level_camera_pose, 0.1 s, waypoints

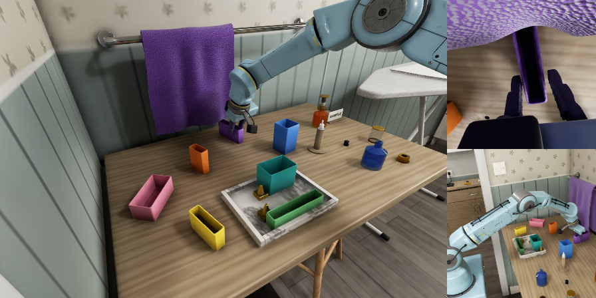R 16 336 678, -22 94 27, 78 0 63, 35. Base. Camera 385, -2 52 85, 100 4 0
R504584419478594527578500563035 B500500500

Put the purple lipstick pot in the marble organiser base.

R504584420478594527577500564035
